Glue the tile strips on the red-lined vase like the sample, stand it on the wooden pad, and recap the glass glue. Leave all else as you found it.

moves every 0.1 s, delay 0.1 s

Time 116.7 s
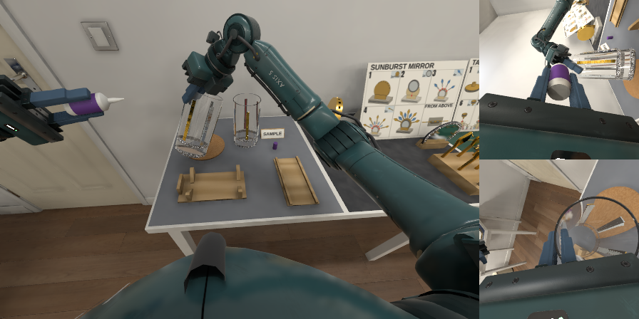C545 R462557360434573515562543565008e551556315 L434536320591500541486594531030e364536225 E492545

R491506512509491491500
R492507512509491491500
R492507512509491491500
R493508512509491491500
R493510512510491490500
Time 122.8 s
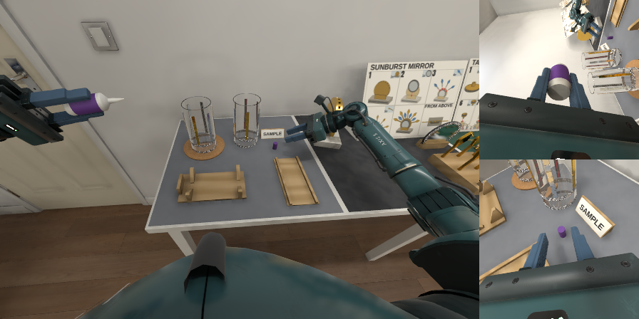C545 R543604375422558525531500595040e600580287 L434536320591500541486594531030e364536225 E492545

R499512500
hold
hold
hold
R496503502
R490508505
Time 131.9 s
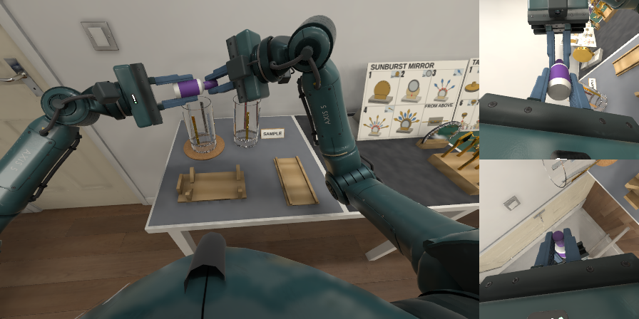C545 R482540344420546539523583450017e562578306 L475536339591499542506599489030e387576264 E492545

L497500498512501506500
R501500500499500499500 L497500498
hold
hold
L498500499500500501519
hold
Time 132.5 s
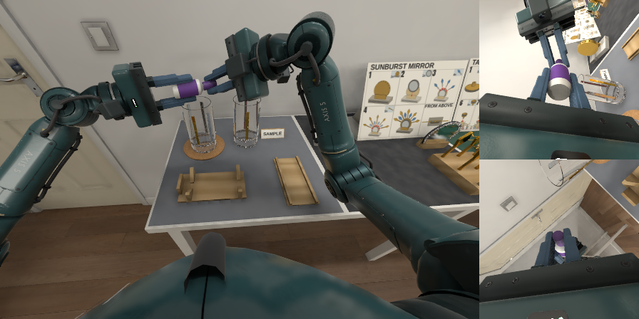C545 R481540344420546538523583449016e562577307 L475536339591499541501600500031e387577264 E492545

hold
hold
hold
hold
L497500498
L490500495
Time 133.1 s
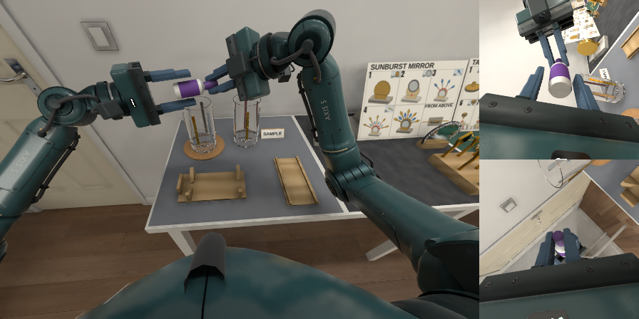C545 R482540344420547538524582448016e562577307 L474536338591500541501600500049e387576263 E492545

L479500491
L467500486
L460500482
L458499481
L464499483
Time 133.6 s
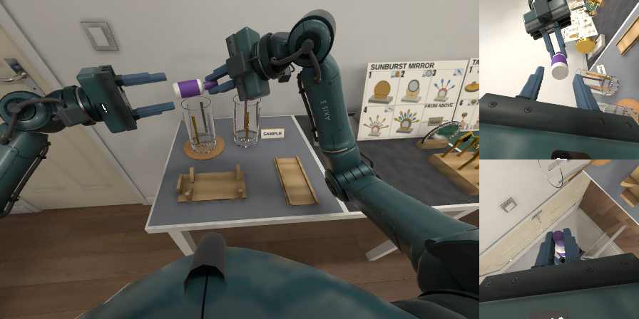C545 R482540344420547538524582448016e562577307 L459536332591500541500600500049e380576250 E492545

L474499488
L485500493
L494500498
L498500500
hold
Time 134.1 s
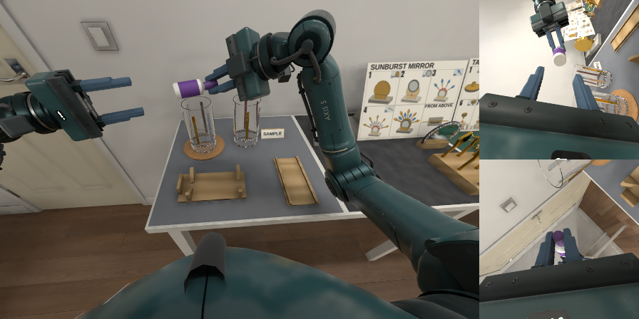C545 R482540344420547538524582448016e562577307 L449536327591500541500600500049e377576245 E492545

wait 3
B500500501
B501499503
B501499503
B501499503
B501499504
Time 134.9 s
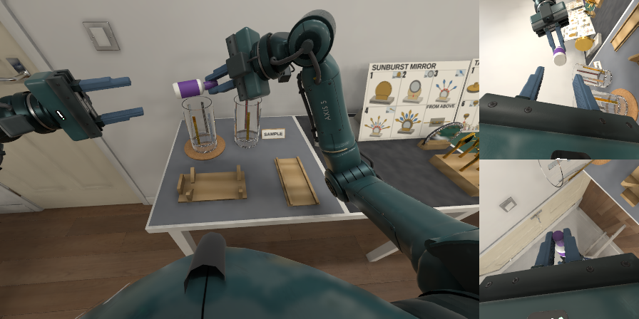C545 R482540344420547538524582448016e562577307 L449536327591500541500600499049e377576244 E492545

B502499505
B502498506
B502498506
B502498506
B502498507
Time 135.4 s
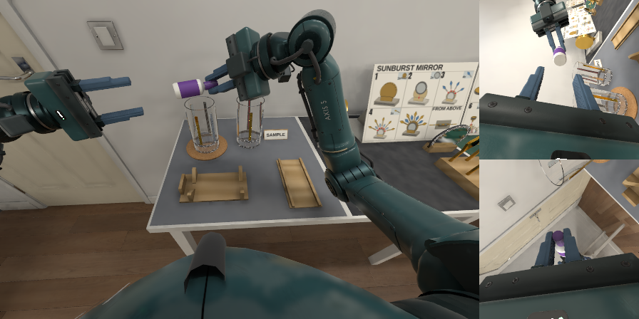C545 R482540344420547538524582448016e562577307 L449536327591500541500600500049e377576245 E492545

L500500500 B502498508
B502498508
B503498508
B503498508
B503498509
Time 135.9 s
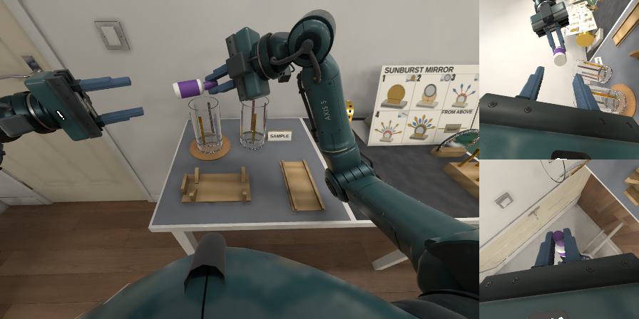C545 R482540344420547538524582448016e562577307 L449536327591500541500600500049e377576244 E492545

B502497509
B503497509
B503497509
B503498509
B503498509
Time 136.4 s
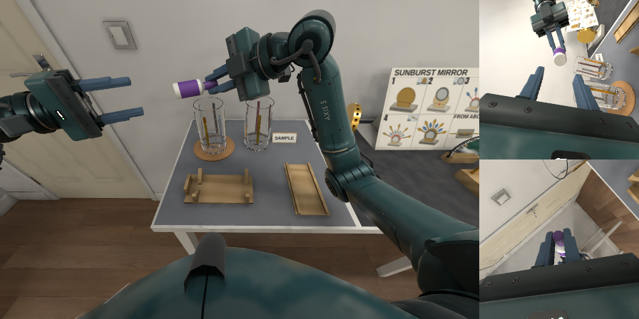C545 R482540344421547538524582448016e562577307 L449536327591500541500600499049e377576244 E492545

B503498509
B502497508
B502497508
B503498508
B503498508
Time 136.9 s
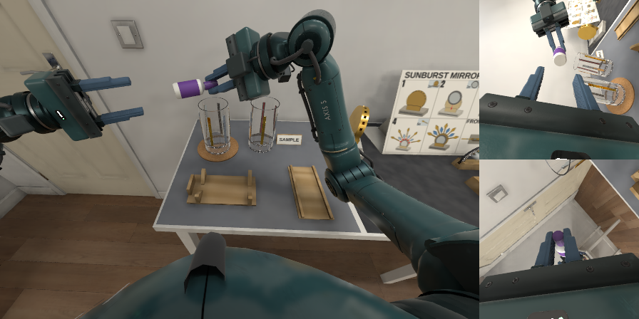C545 R482540344420547538524582448016e562577307 L449536327591500541500600500049e377576245 E492545

B502498508
B502498507
B502498506
B502498506
B502499506
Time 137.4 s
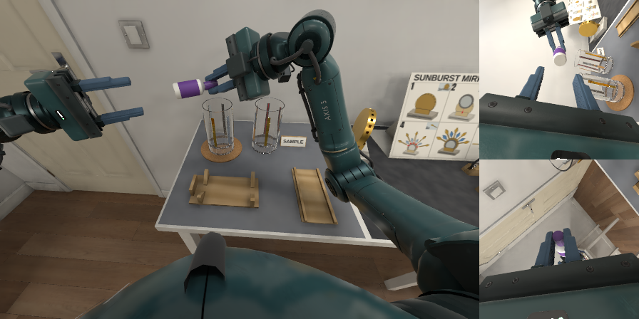C545 R482540344421547538524582448016e562577307 L449536327591500541500600499049e377576244 E492545

B501499505
B501499504
B501499503
B501499503
hold
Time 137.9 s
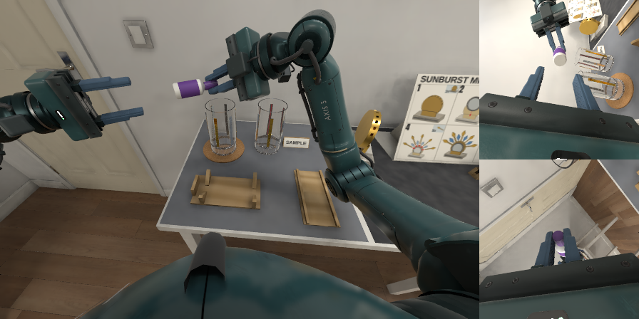C545 R482540344420547538524582448016e562577307 L449536327591500541500600500049e377576245 E492545

B501499501
hold
hold
B500500501
B500500502
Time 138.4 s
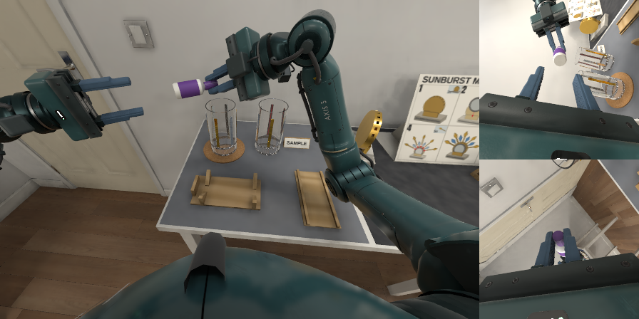C545 R482540344420547538524582448016e562577307 L449536327591500541500600499049e377576245 E492545

B500500503
B501499503
B501499504
B502499504
B502499505
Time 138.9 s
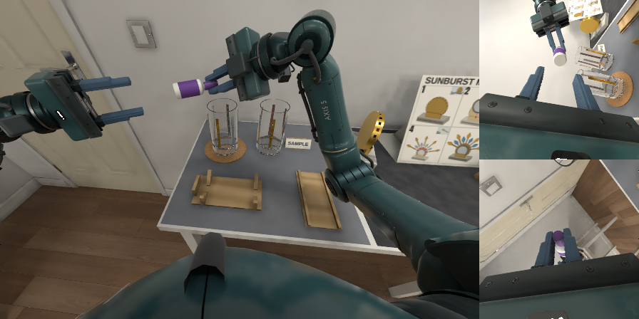C545 R482540344420547538524582448016e562577307 L449536327591500541500600499049e377576245 E492545

B502498506
B501498506
B502498507
B502498507
B503498508
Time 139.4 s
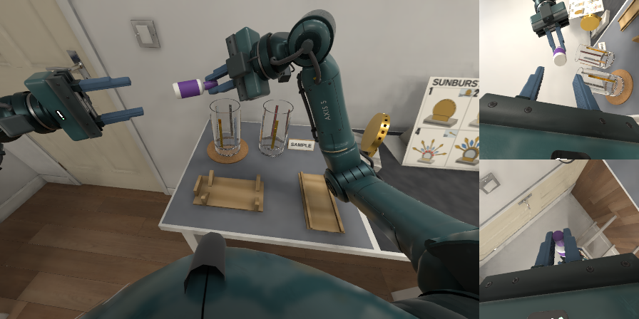C545 R482540344420547538524582448016e562577307 L449536327591500541500600500049e377576245 E492545

B503498508
B503498508
B502497508
B502497509
B503497509
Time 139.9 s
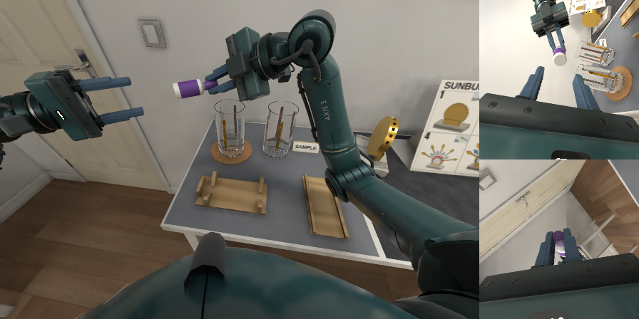C545 R482540344421547538524582448016e562577307 L449536327591500541500600499049e377576244 E492545

B503498509
B503498509
B503498509
B503497509
B502497509
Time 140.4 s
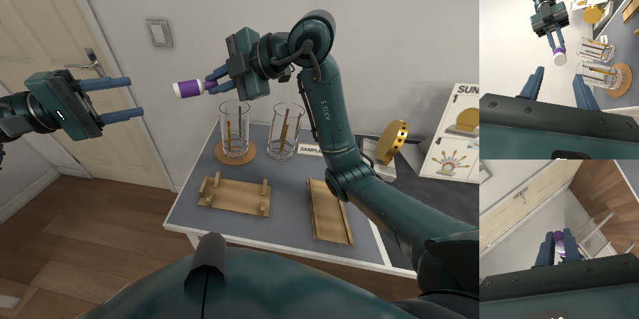C545 R482540344421547538524582448016e562577307 L449536327591500541500600500049e377576244 E492545

B502498508
B503498508
B503498508
B502498508
B502498507
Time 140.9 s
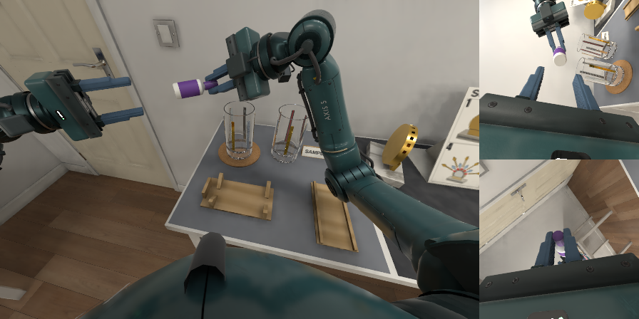C545 R482540344421547538524582448016e562577307 L449536327591500541500600499049e377576244 E492545

B502498506
B502498506
B502498506
B501499505
B501499504
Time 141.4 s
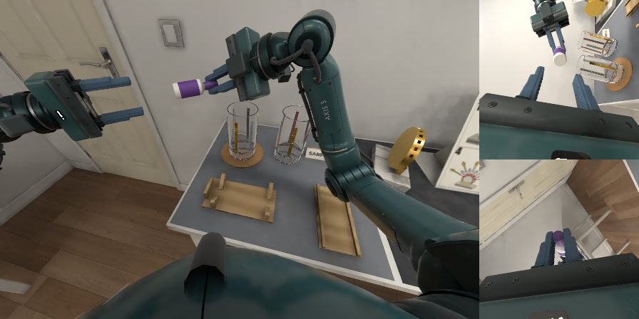C545 R482540344420547538524582448016e562577307 L449536327591500541500600500049e377576245 E492545

B501499503
B501499503
hold
B501500501
hold
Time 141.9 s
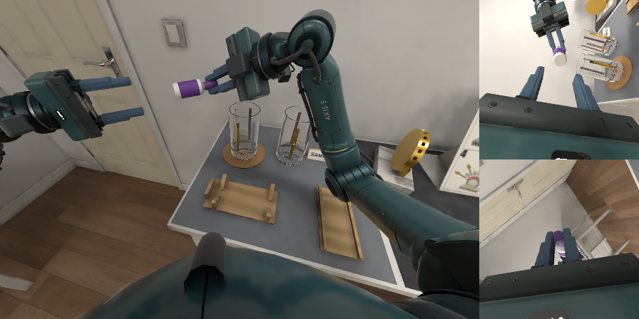C545 R482540344420547538524582448016e562577307 L449536327591500541500600500049e377576245 E492545

B501499503
B501498506
B503497510
B504496513
B505496514
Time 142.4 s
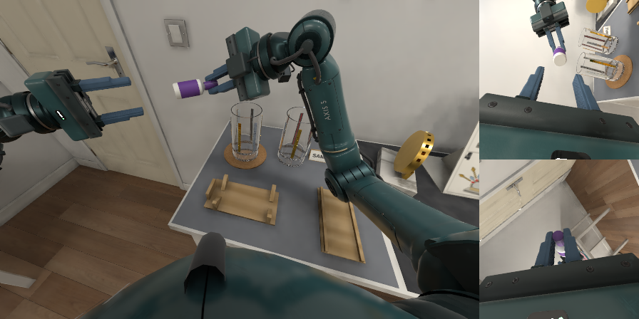C545 R482540344420547538524582448016e562577308 L449536327591500541500600500049e377576244 E492545

B504497512
B502498508
hold
hold
hold
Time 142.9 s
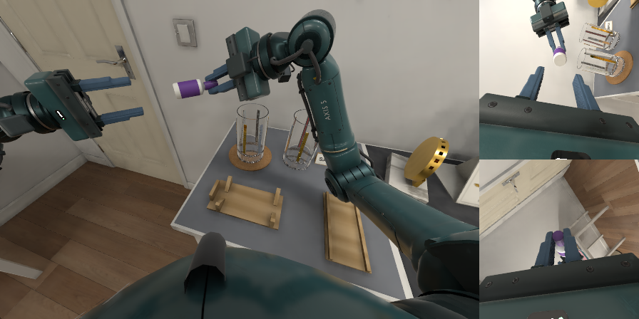C545 R482540344420547538524582448016e562577307 L449536327591500541500600500049e377576245 E492545

hold
R506499504502498499500
R513499508505496498500
R521498514509494496500
R528498519512492494500
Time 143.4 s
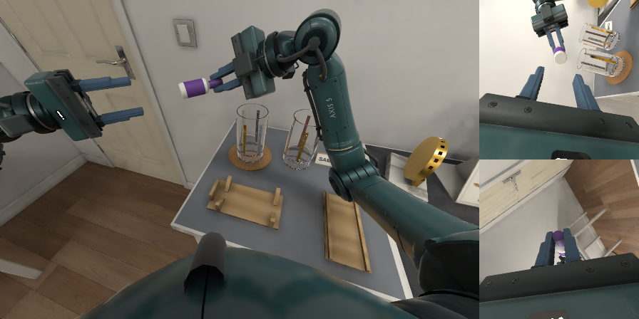C545 R487540348420547537530585455016e566576307 L449536327591500541500600500049e377576245 E492545

R533497522514490493500
R535497523515490493500
R535497523515490493500
R535497523515490493500
R534498523515489493500
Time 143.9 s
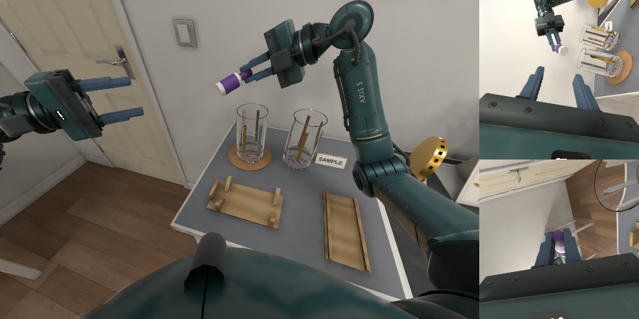C545 R505538360420548535546587486016e579571306 L449536327591500541500600500049e377576245 E492545

R534498523515489493500
R534498522515490493500e510491500
R534499521515490493500
R531500519515490492500
R531501519516490492500
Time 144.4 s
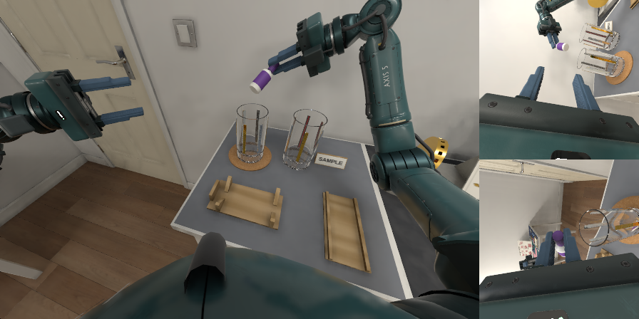C545 R523538371419550532557580520016e585566306 L449536327591500541500600500049e377576245 E492545

R530502517516489493500
R528503516515489493500
R527504514515490493500
R526505513515490492500
R525506512515490492500
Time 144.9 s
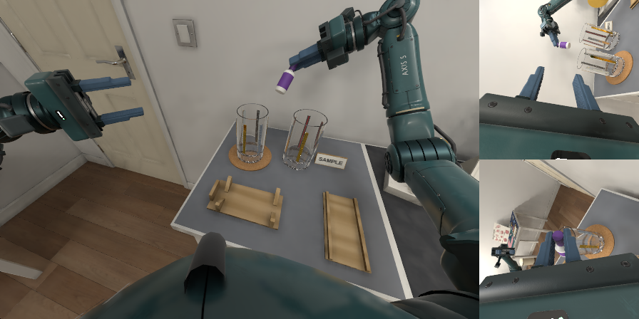C545 R538540380420552530559562552016e589560306 L449536327591500541500600500049e377576245 E492545

R524506511515490493500
R524507510515489493500
R523508510515489493500
R521509509515490492500
R521511508515490492500
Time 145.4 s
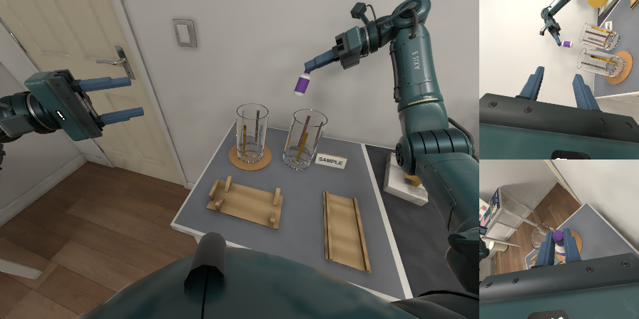C545 R551544385421555528553536577016e591555307 L449536327591500541500600499049e377576245 E492545

R522514508515490493500
R521517509515490493500
R520524509515489492500
R518532509515490492500
R512543508511492495500
